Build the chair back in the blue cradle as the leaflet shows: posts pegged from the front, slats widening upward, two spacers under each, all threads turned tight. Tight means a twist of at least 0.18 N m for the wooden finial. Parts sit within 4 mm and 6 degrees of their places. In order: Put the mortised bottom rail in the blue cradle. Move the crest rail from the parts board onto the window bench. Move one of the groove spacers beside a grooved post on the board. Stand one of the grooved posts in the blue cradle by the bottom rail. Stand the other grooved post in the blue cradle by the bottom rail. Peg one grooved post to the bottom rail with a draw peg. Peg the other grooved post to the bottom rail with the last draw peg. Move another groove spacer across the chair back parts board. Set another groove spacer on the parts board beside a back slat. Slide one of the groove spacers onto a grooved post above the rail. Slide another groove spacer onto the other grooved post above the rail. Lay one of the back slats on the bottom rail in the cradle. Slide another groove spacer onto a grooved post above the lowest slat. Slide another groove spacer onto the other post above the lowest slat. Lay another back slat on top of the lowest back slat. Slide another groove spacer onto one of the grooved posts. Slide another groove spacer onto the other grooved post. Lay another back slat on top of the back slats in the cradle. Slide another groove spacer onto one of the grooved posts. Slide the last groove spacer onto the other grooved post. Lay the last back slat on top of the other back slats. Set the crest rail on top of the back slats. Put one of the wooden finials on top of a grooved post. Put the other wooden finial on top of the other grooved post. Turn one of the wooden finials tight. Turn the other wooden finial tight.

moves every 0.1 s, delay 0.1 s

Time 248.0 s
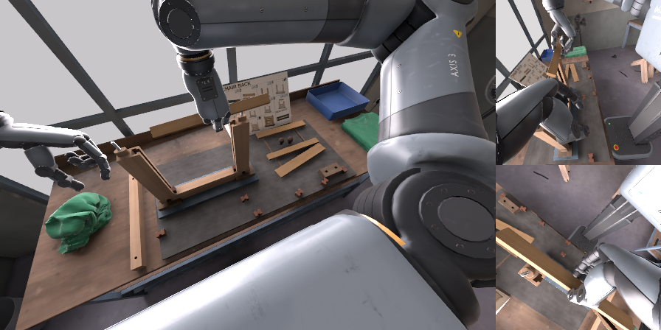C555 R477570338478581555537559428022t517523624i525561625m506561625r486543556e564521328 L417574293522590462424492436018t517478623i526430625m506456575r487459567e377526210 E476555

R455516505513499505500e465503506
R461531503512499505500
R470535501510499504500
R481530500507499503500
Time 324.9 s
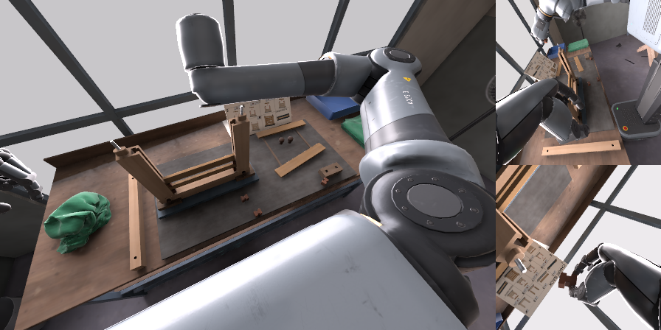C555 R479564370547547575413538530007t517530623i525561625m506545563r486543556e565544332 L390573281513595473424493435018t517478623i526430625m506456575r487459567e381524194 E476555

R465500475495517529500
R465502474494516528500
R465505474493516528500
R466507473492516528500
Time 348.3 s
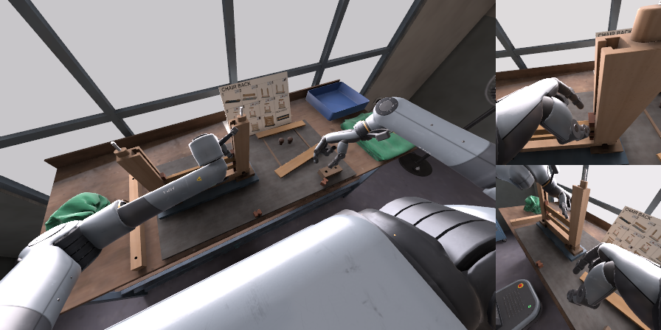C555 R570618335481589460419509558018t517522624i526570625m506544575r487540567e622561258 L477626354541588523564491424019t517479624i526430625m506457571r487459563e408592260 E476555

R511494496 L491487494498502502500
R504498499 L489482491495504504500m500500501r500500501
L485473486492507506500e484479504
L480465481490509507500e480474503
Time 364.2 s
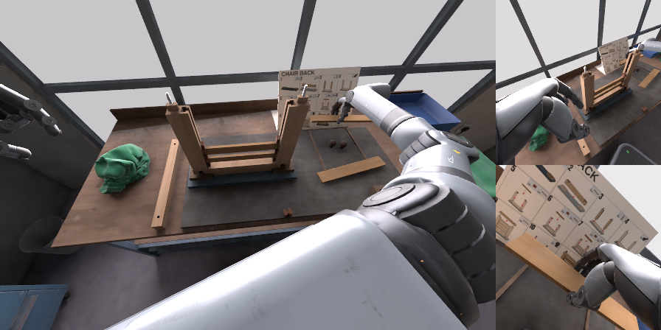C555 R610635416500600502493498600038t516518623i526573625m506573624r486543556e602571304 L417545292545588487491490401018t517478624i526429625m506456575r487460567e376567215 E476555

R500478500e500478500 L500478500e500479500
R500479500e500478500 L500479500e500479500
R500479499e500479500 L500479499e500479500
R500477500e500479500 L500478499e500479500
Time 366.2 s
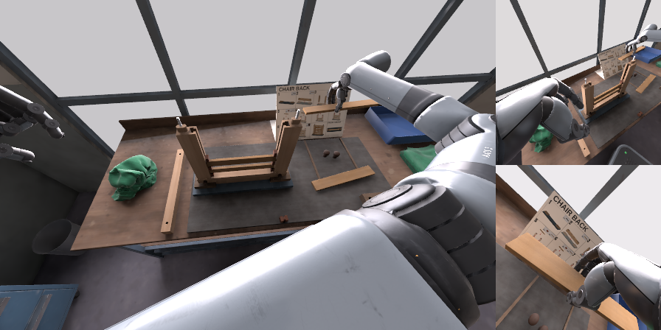C555 R594611408512599492487510599038t517518624i526573625m506573624r486543556e608556300 L417547292546588487491490401018t517478624i526429625m506456575r487460567e376568214 E476555

R465458484498497491500
R463460483499498491500
R462461482501498491500
R461463481503498491500
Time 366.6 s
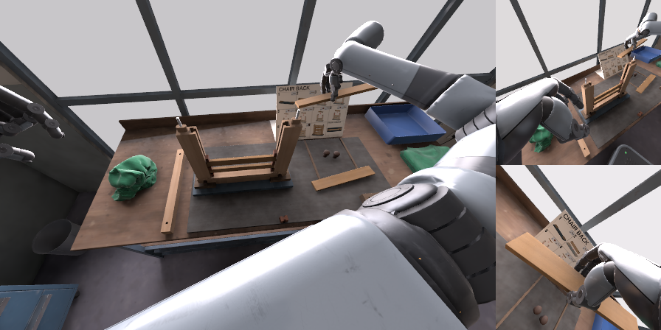C555 R579594401525596490484514598038t517518624i526573625m506573624r486543556e609547300 L417547292546588487491490401018t517478624i526429625m506456575r487460567e376568214 E476555

R460465480505499491500
R458468479506499492500
R457470479508499492500
R456474478510498493500e493500510
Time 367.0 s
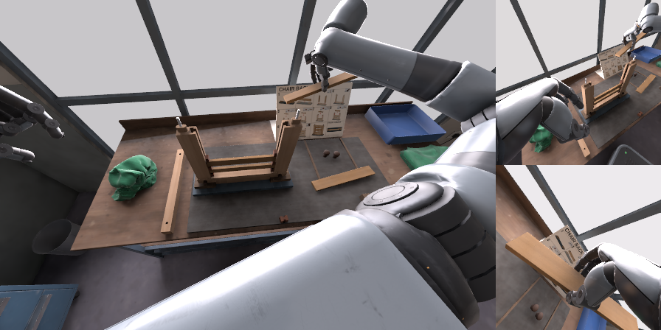C555 R562579393537593498484509598038t517518624i526573625m506573624r486543556e607543301 L417547292545588487491490401018t517478624i526429625m506456575r487460567e376568214 E476555

R454478476513498495500 L500500500
R453481475515498496500
R452485474516498498500
R452490474518497500500
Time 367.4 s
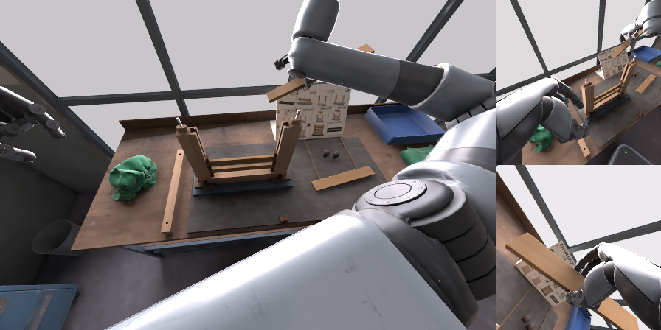C555 R543569383545588517482491598038t517518624i526573625m506573624r486543556e604545306 L417547292546588487491490401018t517478624i526429625m506456575r487460567e376569214 E476555

R452495474519496503500
R453500474519495505500
R454504474519494507500
R457508474518493509500e483522512
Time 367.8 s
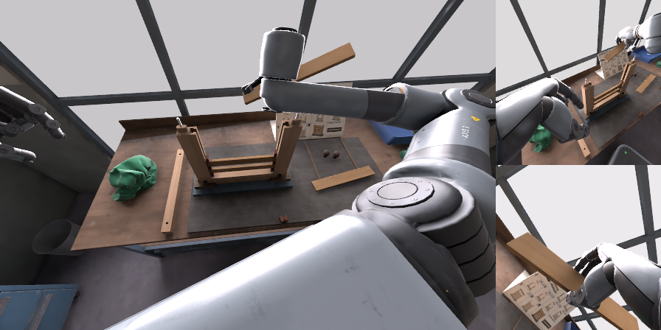C555 R523566373540581543478463590038t517518624i526573625m506573624r486543556e597554313 L417547292545588487491490401018t517478624i526429625m506456575r487460567e376569214 E476555

R460512476516493511500e482522510
R462515477515493513500e482524508
R462519478515492514500
R463522479514492516500
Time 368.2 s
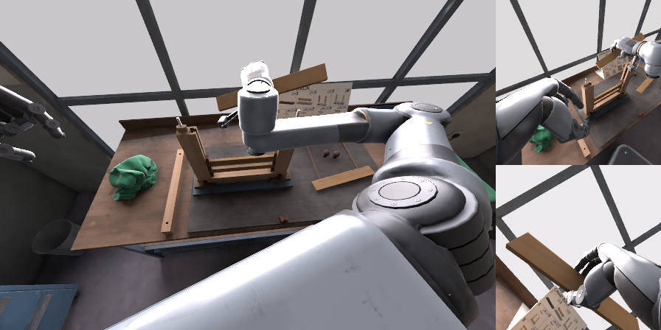C555 R505570363521573565478439576038t517518624i526573625m506573624r486543556e589564318 L417547292545588487491490401018t517478624i526429625m506456575r487460567e376568214 E476555

R465524479512491516500
R472520483509492513500e488522498
R480515488506494510500e491513499
R490508494503497506500
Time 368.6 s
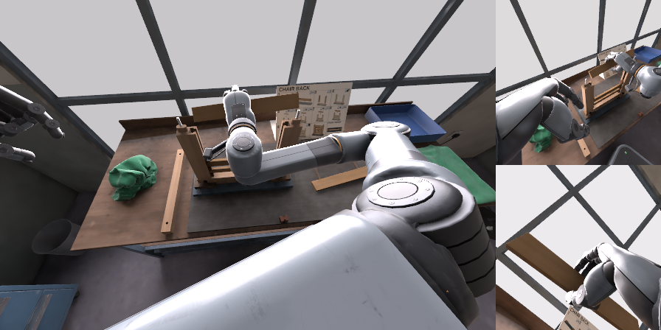C555 R489579354498562578486422561038t517518624i526573625m506573624r486543556e582576318 L417547292546588487491490401018t517478624i526429625m506456575r487460567e376568214 E476555

R497503498t501522495i499489498
hold
hold
hold
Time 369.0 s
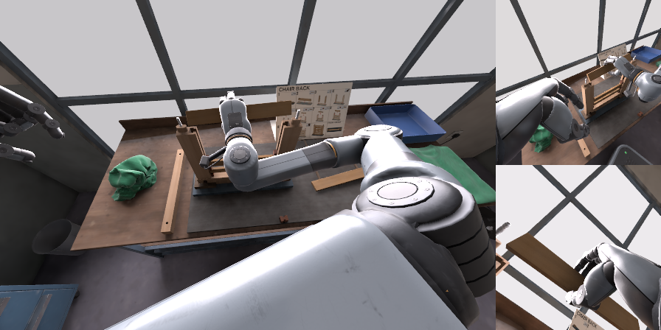C555 R486581353492560580489420559038t517518624i526573625m506573624r486543556e581578318 L417547292546588487491490401018t517478624i526429625m506456575r487460567e376568214 E476555

R500503499500500498500
R500508498500500497500
R501512499
R500513500
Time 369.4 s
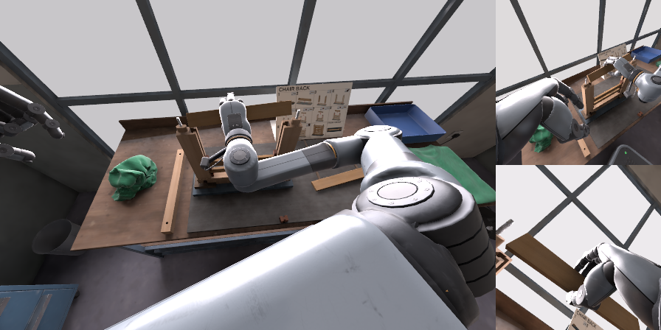C555 R486583353494560580487420559038t517518624i526573625m506573624r486543556e581579318 L417547292546588487491490401018t517478624i526429625m506456575r487460567e376568214 E476555

R497509500
R495503499500501500500
R497502498500501502500
R499504498500501503500
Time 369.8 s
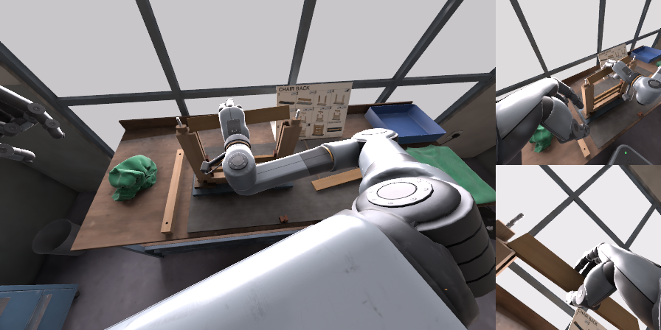C555 R485586353494560580487420559038t517518624i526573625m506573624r486543556e579581318 L417547292546588487491490401018t517478624i526429625m506456575r487460567e376568214 E476555

R501504498501501504500
R502503498503501503500
R502503498508501502500
R502502497515500502500
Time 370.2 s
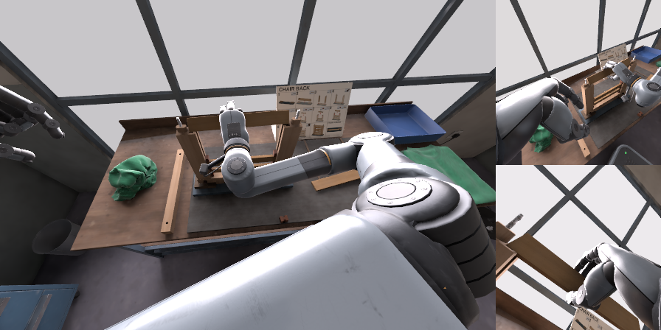C555 R486588352492558581492419558038t517518624i526573625m506573624r486543556e579583317 L417547292546588487491490401018t517478624i526429625m506456575r487460567e376568214 E476555

R502502497518500502500
R502503497519500501500
R501504496518500501500e498510494
R501505496518500502500e499515490
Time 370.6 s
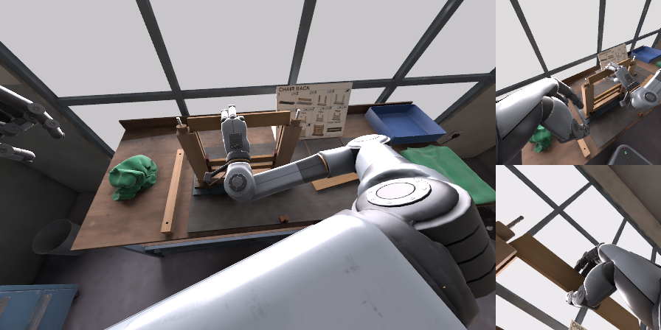C555 R486588351492537593495407536038t517518624i526573625m506573624r486543556e579585316 L417547292546588488491490401018t517478624i526429625m506456575r487460567e376568214 E476555

R501507496518500502500e498516489
R500508497518500501500e497516490
R500508497516500501500e498515489
R500508497512499501500e498513490
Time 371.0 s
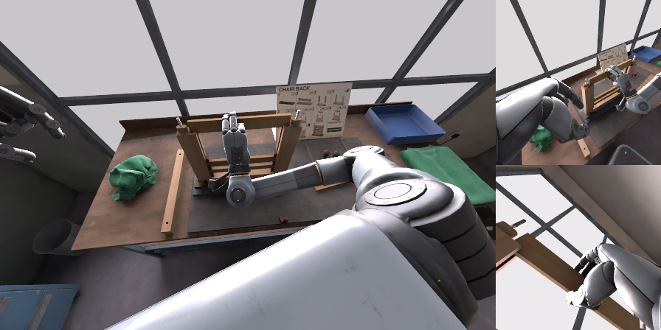C555 R487590350492510599498401510038t517518624i526573625m506573624r486543556e578591312 L417547293546588488491490401018t517478624i526429625m506456575r487460567e376569214 E476555

R500505498507499500500e499507494
R500502499502500500500
hold
hold
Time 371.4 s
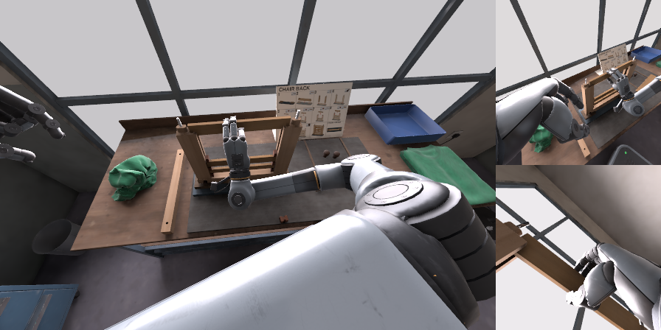C555 R487592349491498600499400498038t517518624i526573625m506573624r486543556e577595309 L417547292546588487491490401018t517478624i526429625m506456575r487460567e376569214 E476555

R501506500
R501514500
R500524500
R500532500e495517485
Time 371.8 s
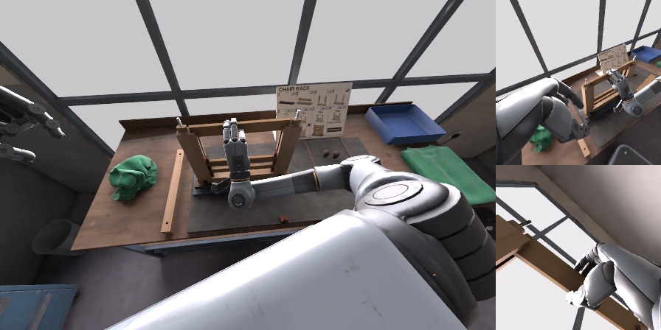C555 R487595349491499600499400499038t517518624i526573625m506573624r486543556e577596308 L417547292546588487491490401018t517478624i526429625m506456575r487460567e376569214 E476555

R500536499e494519483
R501536499
R500535500
R500533500499500501500e490513488
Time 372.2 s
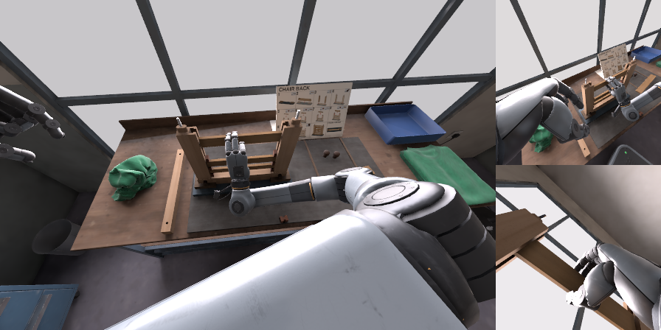C555 R487609349491499600499400498038t517518624i526573625m506573624r486543556e574603302 L417547292546588487491490401018t517478624i526429625m506456575r487460567e376569214 E476555

R500527500e493514485
R501520499e495510488
R501512499e497505494
R500506500
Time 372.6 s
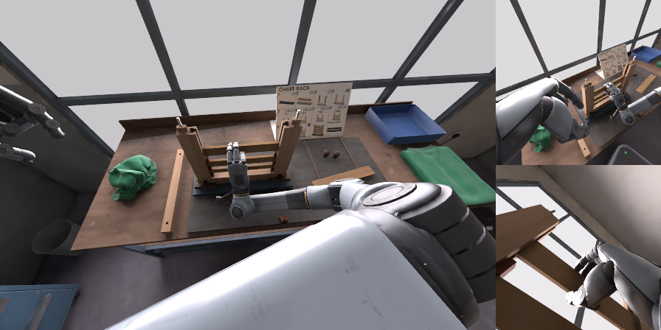C555 R487621349492499600500400499038t517518624i526573625m506573624r486543556e570608297 L417547292546588487491490401018t517478624i526429625m506456575r487460567e376568214 E476555

hold
hold
hold
Rt500511498i500495499m500495499
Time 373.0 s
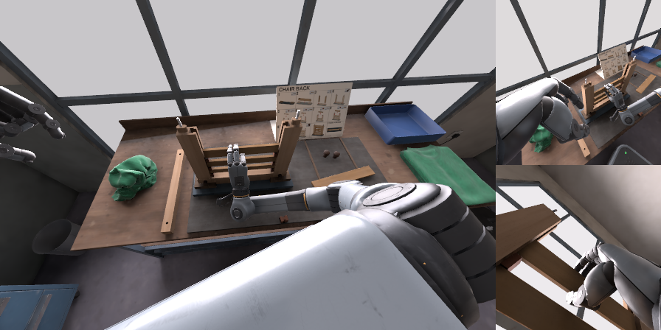C555 R487623349492499600500400499038t516518624i526573625m506573624r486543556e570609297 L417547292546588487491490401018t517478624i526429625m506456575r487460567e376569214 E476555

Rt499500500i500499500m500499500
R500500500t500499500i500501500m500501500
Rt500499500i500502500m500502500
Rt500499500i500503500m500503500
Rt500499500i500503500m500503500
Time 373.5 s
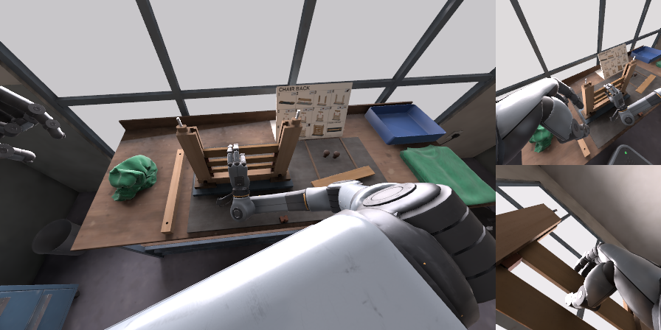C555 R487623349492499600500400499042t516515624i526574625m506574624r486543556e570609297 L417547292546588487491490401018t517478624i526429625m506456575r487460567e376569214 E476555

Rt500497500i500505500m500504500r500498504
Rt501498500r500497506
Rt501499500r500498507
Rt500501500m500501500r500499506
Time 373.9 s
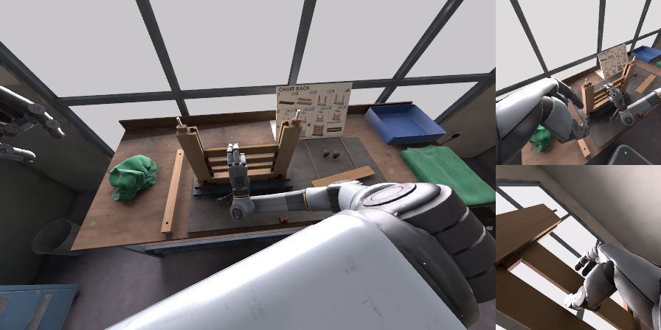C555 R487623349492499600500400499049t516513624i526579625m506578625r487541560e570609297 L417547292546588488491490401018t517478624i526429625m506456575r487460567e376569214 E476555

Rm500501500r500500504
Rr500500503
Rt500501500
hold
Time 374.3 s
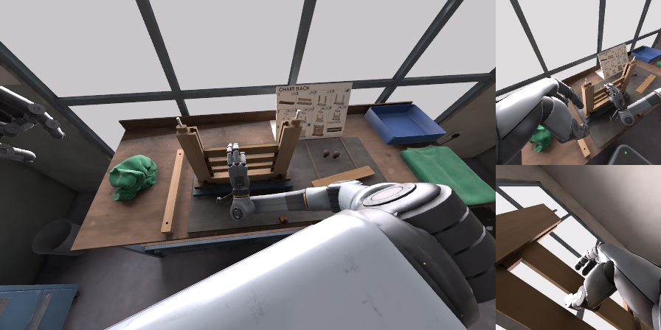C555 R487623349492499600500400499050t517513624i527580625m506580625r487540566e570609297 L417547292546588487491490401018t517478624i526429625m506456575r487460567e376569214 E476555

R501500497
R501499491
R501499484
R502499479e506507486
R502499478e506508483
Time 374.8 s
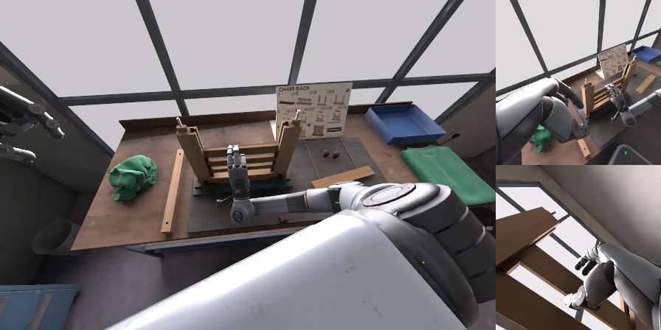C555 R487623345492499600500400499049t517514624i527580625m506580625r487540566e571609295 L417547292546588487491490401018t517478624i526429625m506456575r487460567e376569214 E476555

R501499482e504505488
R501499489
R501500495
hold
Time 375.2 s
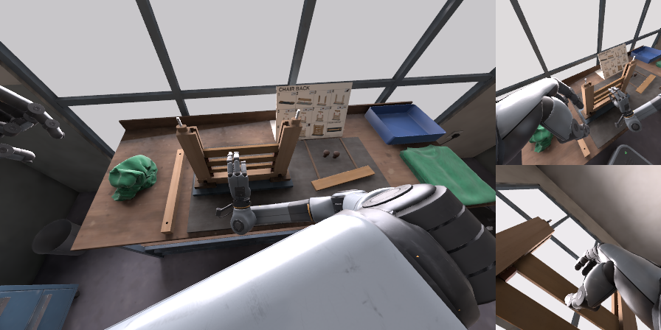C555 R488622338492499600500400499049t517514624i527580625m506580625r487540566e573611291 L417547293546588488491490401018t517478624i526429625m506456575r487460567e376568214 E476555

hold
hold
R500500500 B500500496
B500500483
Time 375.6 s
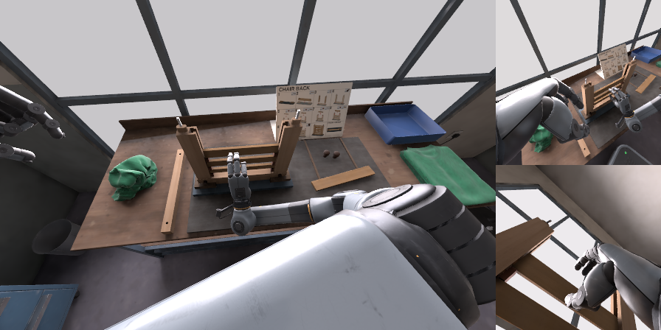C555 R488622337492499600500400499049t517514624i527580625m506580625r487540566e573611290 L417547292546588487491490401018t517478624i526429625m506456575r487460567e376568214 E476555

B500500465
L502500502 B500500447
R503501502 B500500437
B500500433
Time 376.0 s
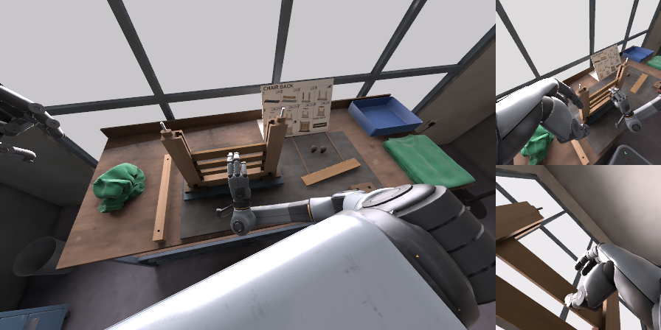C555 R488622338492499600500400499049t517514624i527580625m506580625r487540566e571611292 L418547293546588488491491401018t517478624i526429625m506456575r487460567e377568211 E476555

B500500436
B500500445
R499499498 B500500458
B500500475
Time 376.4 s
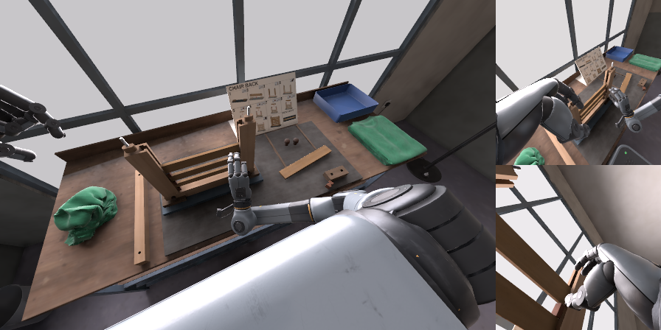C555 R488622338492499600500400499049t517514624i527580625m506580625r487540566e572611291 L417547293545588487491490401018t517478624i526429625m506456575r487460567e376568212 E476555

L499500499
R498500500 L498500498
hold
hold
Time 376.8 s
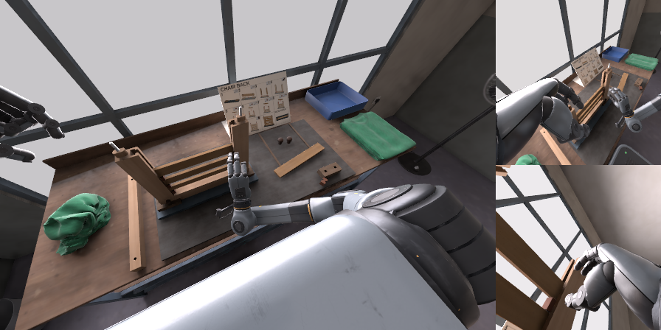C555 R488622338492499600500400499049t517514624i527580625m506580625r487540566e573611290 L417547292546588487491490401018t517478624i526429625m506456575r487460567e376568214 E476555

hold
hold
hold
Rt500498500i500502500m500497499
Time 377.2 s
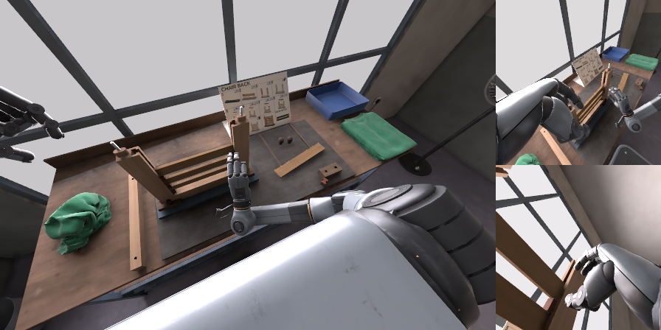C555 R488622338492499600500400499049t517514624i527580625m506580625r487540566e572611290 L417547292546588487491490401018t517478624i526429625m506456575r487460567e376569214 E476555

Rt500491501i501510502m500484491
Rt500482500i502518501m500472476
Rt501477498i502518499m500470460
Rt500482497i501515497m500481465
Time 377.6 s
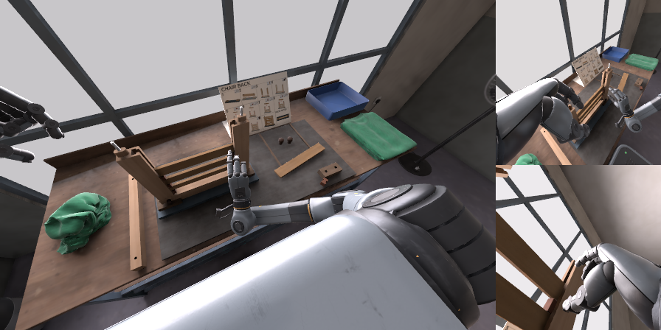C555 R488622338492499600500400499057t516502625i528594626m506557608r487540566e573611290 L417547292546588488491490401018t517478624i526429625m506456575r487460567e376569214 E476555

Rt500489498m500492478
hold
Rm500499494
hold
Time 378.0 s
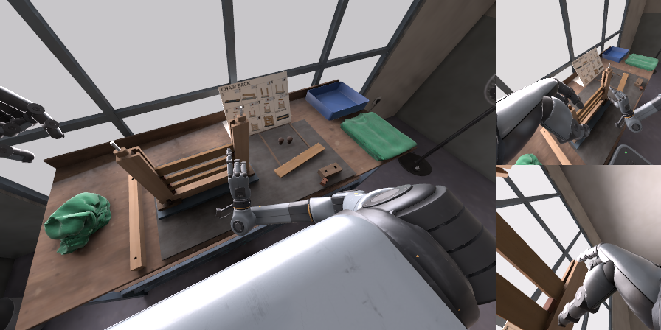C555 R488622338492499600500400499070t517487622i529605624m506544579r487540566e573611290 L417547292546588488491490401018t517478624i526429625m506456575r487460567e376569214 E476555

hold
hold
hold
R508502500498503504500t500505502i499497501e501505489
R517503500495507510500t500513502i499489501e502510476
